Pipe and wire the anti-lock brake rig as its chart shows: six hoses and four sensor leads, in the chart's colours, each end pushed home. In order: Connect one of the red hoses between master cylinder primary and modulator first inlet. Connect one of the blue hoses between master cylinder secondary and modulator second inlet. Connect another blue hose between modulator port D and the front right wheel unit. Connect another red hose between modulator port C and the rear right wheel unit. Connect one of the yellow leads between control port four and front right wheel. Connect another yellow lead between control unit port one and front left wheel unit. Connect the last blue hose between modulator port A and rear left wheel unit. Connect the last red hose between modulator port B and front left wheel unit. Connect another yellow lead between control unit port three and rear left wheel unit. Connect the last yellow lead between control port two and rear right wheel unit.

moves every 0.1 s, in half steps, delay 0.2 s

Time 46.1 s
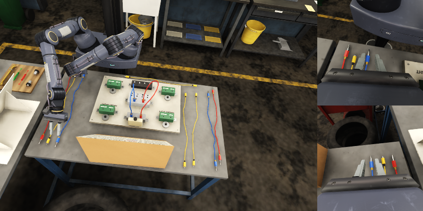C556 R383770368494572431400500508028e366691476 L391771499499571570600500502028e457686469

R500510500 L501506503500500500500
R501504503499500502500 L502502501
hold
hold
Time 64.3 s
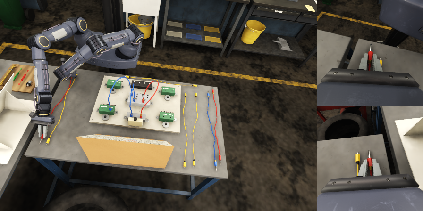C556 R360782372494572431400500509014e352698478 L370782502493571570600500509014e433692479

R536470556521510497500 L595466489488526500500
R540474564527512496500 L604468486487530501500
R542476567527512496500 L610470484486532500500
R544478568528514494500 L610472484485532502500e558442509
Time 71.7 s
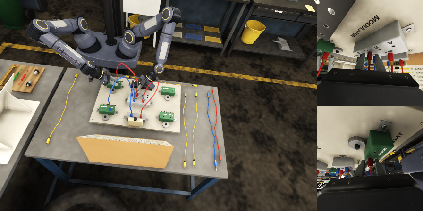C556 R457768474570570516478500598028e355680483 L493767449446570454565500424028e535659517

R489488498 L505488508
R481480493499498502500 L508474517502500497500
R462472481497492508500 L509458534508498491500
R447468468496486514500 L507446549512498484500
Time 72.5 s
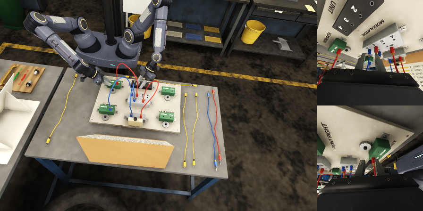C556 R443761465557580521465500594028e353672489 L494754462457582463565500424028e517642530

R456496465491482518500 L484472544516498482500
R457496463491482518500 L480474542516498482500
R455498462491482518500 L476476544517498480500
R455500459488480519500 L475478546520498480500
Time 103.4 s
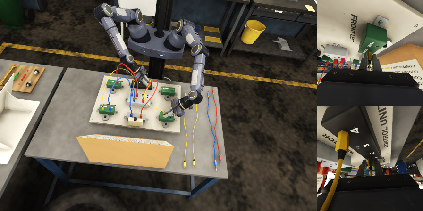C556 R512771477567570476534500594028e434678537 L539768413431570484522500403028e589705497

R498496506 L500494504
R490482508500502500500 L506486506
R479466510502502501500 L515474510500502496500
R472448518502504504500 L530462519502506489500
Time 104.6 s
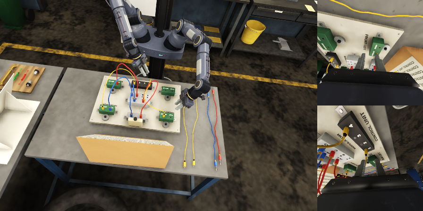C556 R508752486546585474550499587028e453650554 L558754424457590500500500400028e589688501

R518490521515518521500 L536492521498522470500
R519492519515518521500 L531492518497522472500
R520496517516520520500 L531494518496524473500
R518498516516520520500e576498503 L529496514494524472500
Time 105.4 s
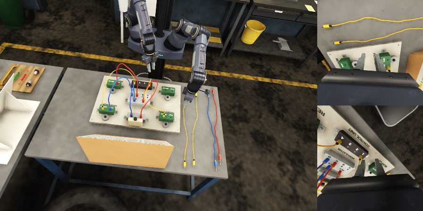C556 R515749493513598487572500570028e481644559 L572752430496600501467500406028e584678505

R510500514516516512500 L512498500490520482500
R507500512512514508500 L507498500492516486500
R502500508508510505500 L504496500495512490500
R501500506
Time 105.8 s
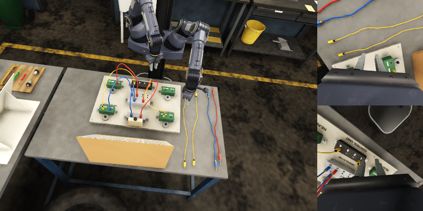C556 R518749496502600498581500559028e491646557 L575752430511599494452500412028e581673508

hold
R501498503500500500500
R499498502
hold
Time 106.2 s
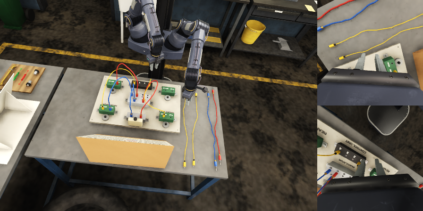C556 R518749496500600501582500557028e493647556 L576751429514599492449500414028e581671509

B502506499
B505516498
B510527496
B513537494
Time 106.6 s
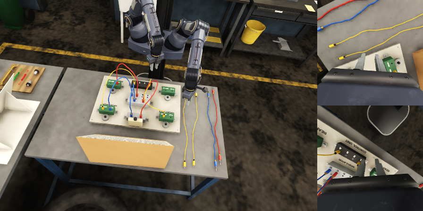C556 R520749495500600501583499556028e496647555 L577751428514599492449500414028e583671507

B516546493
B519553492
B521557492
B521560491
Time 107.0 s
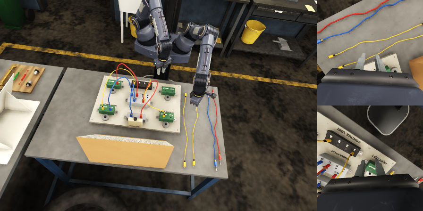C556 R533749486500600501584500555028e507647548 L589751418514599492447500415028e594672499

B521560491
B521559492
B521557492
B518551492
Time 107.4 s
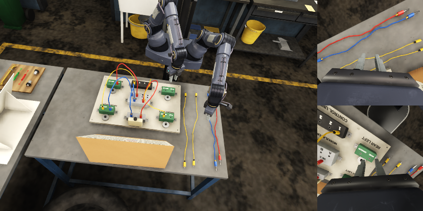C556 R557749469500600501585500553028e535647531 L611751400513599491445500417028e620671478

B516545493
B512534495
B509525497
L498498503 B505514498
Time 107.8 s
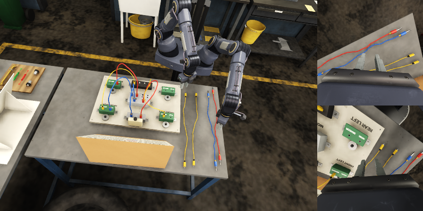C556 R572749458500600501586500551028e551647520 L624752387513599491443500418028e635671466

hold
hold
hold
hold
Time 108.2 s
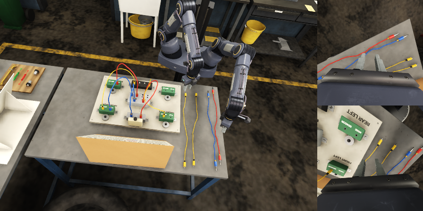C556 R574749456500600501586500550028e554647518 L626751385513599491443500418028e637671464

hold
hold
hold
R502498504503504502500 L499496497498506496500
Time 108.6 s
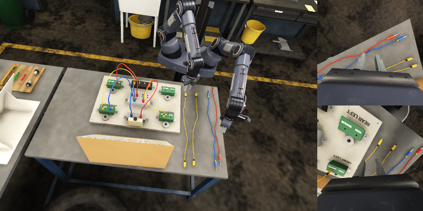C556 R574749456500600501586500550028e554647517 L627752385513599491443500418028e637672463

R507500504508508505500 L504496490494512491500
R512500508513512509500 L504498486490518489500
R516500512516516508500 L502496485487524487500
R521502516517518506500 L501494479485526486500
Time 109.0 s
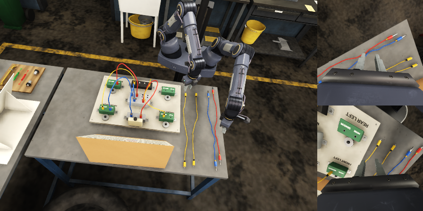C556 R576750456496600507589500546028e557649516 L627752382517597486436500423028e636671464

R524504518519520507500 L497494475485528486500
R530506517519520507500 L496496469484530488500
R534506517519520507500 L495496466484532488500
R536508518520520506500 L494496465483530489500
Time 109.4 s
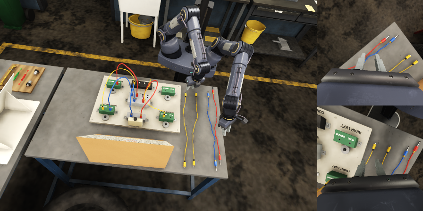C556 R582751459493597522595500532028e563655511 L627751376522593471421500439028e635670465

R539508520521522504500 L489496462484530492500
R544510521521522504500 L488498459484532492500
R548512521519522503500 L487500456484532492500
R552514523521522501500 L487502456483532494500
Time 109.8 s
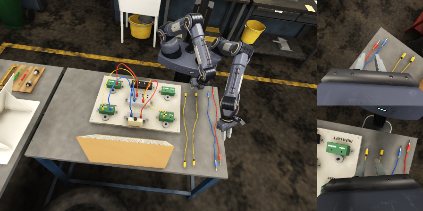C556 R589752463493593536598500518028e568660507 L626751369521588457410500456028e635670464

R554516523521522501500 L486504455482532495500
R560520522522524500500 L482508453483532496500
R566524523523524498500 L482514450483532496500
R569528525521524497500 L481524448484532499500
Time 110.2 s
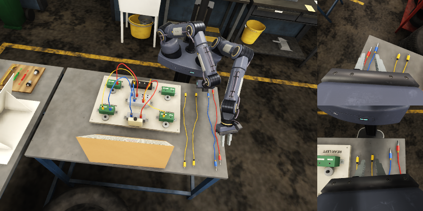C556 R603756468500585553600500499028e574671500 L622752357511580441402500483028e637675461

R574534526521526497500 L480534449486530500500
R569542522521524497500 L485546457486526500500
R559546519517520496500 L484556466487522501500
R541542514510514495500 L490556479493514500500
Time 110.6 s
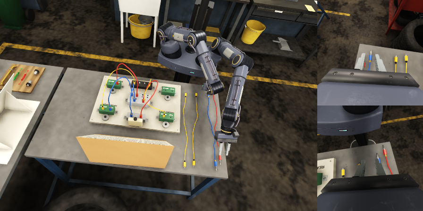C556 R617763472511576564598501483028e577680497 L619759346498574433400500503028e640684457

R522534510505508496500 L495548492497506501500
R508524505 L496536500
R502516504 L499524502
L499510502
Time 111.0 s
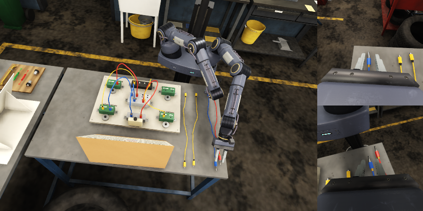C556 R625772474518571568597500474028e580691493 L617771342492571430401500512028e641697452

L498502503
R499498502 L497498505500502500500
hold
hold
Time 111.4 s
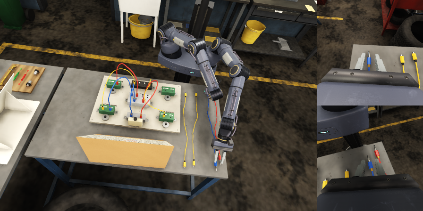C556 R626773474519571568597500474028e580692493 L617773342492571430401500512028e641699452

hold
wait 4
R497518505 L498516506
R497536505502500501500 L499534509
R497540505e509534496 L500540507498500499500
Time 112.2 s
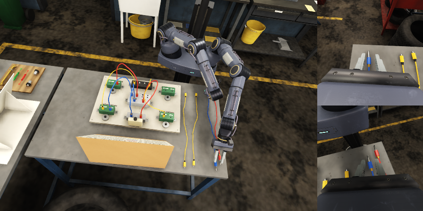C556 R626773474519571568597500474028e580693492 L617773342491571430401500512028e642699452

R500534504 L501532506
R500524504 L498524506
R498518503 L500516504
R499510502 L499508502
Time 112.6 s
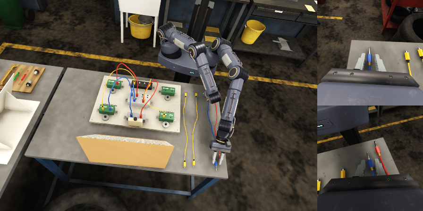C556 R626782475518570569597501474028e582699492 L617782343491570430401500513028e640703451

R499504502 L499504502
hold
hold
R499502502500500500472 L500500504500500500472
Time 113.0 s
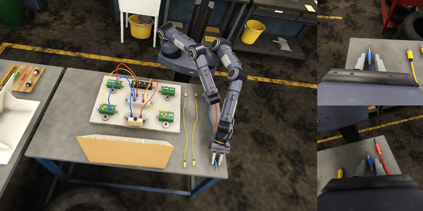C556 R625784475518570569597500474028e582700491 L618784343491570429401500512028e640705451

hold
hold
R498502503497502501500
hold
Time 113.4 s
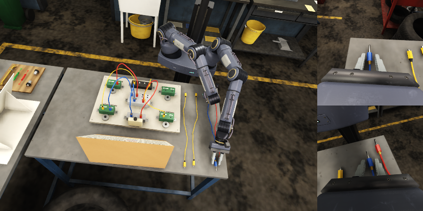C556 R625784475518570569597500474028e581700491 L618784343491570429401500512028e640704451

hold
hold
hold
R489484502499498502500 L496484510503498499500
R477464502496496502500 L493470519504496500500
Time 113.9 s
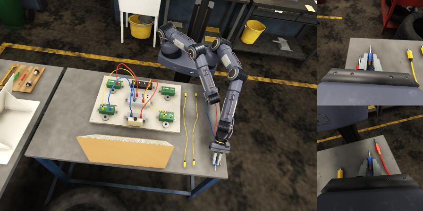C556 R626784475519571568596500473014e581699491 L617784343491570429401500512014e640704451

R461448499492492502500 L487460532507494500500
R443448497489488502500 L483466549514492497500
R424446492483482504500 L477470561521488497500
R414450490481480504500 L478476569527484498500
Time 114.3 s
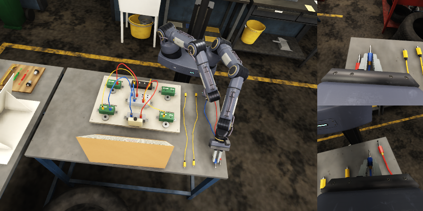C556 R621778474516573567597500476014e580692493 L616779346493573432400500510014e639697452

R412454486476478504500 L478480571529484499500
R414458486475478503500 L475484572531482500500
R421464485475478503500e480438535 L477486566532482502500
R428470483473478502500e482444536 L477488561531482503500
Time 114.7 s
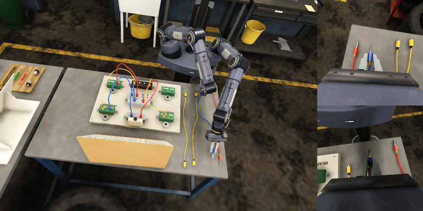C556 R601766471504584555600500492014e572671500 L611774362501585448400500498014e634684457

R438476482471478501500e478450534 L479490555531482503500
R445480482472480499500e477456533 L479490551531482503500
R456484484475484498500 L480490542527482506500
R468488487478486498500 L486494534523486505500
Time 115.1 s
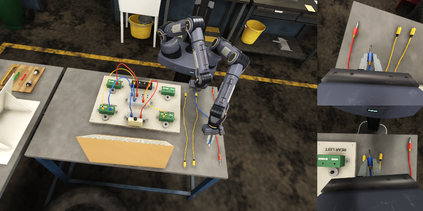C556 R586760467497593537600500508014e567659508 L607772375505595470401500484014e632682457

R476490489481488497500 L491496525518488505500
R485494493487492499500 L492494516512492503500
R492496497 L496496510506496502500
hold
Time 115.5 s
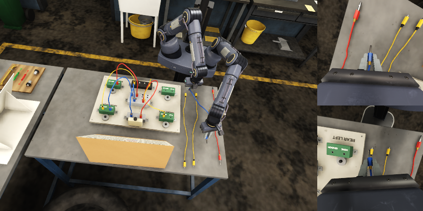C556 R580758464496598521598500518014e564654512 L604771381504599486404500473014e631685456

hold
L498498503500500500500
R499500502
B498498500
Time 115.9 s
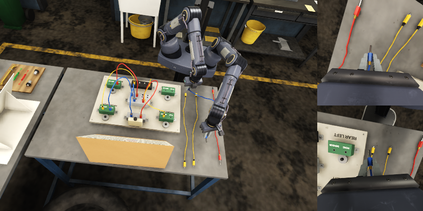C556 R579758463495598520598501519014e564654513 L604771381503599487404500472014e631685456

R499498502498500499500 B489492499
L498496503 B477483498
B466475498
B458469497
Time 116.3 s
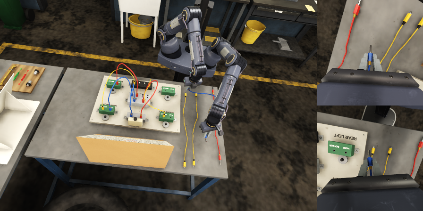C556 R578758466496598520598500519014e561653519 L602771384503599488404500473014e629685462

B455467496
B456468497
B464473498
R502502497 B473480498
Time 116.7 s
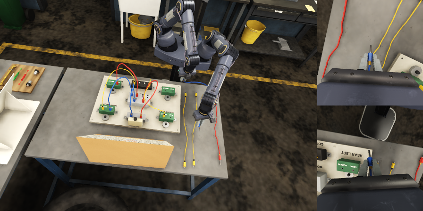C556 R569758489496598519598500518014e553653541 L592770406503599487404500474014e620685483

B484489498
hold
hold
hold
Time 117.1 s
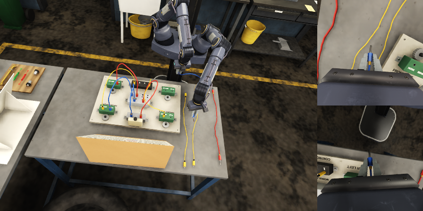C556 R564758500496598519598500517014e550654549 L587770418503599487403500474014e616686492

hold
hold
hold
hold
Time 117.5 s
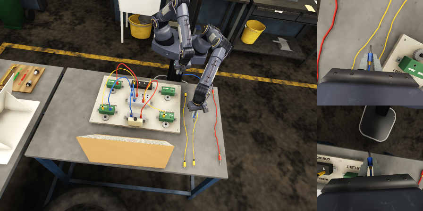C556 R565758500496598520598500517014e550654549 L587770417503599487403500474014e616685492

R490496496494496498500 L496496510506496502500
R479492489486492496500 L492494516512492503500
R460484484477488495500 L489492524518488505500
R442476482473486494500 L484490533522484507500
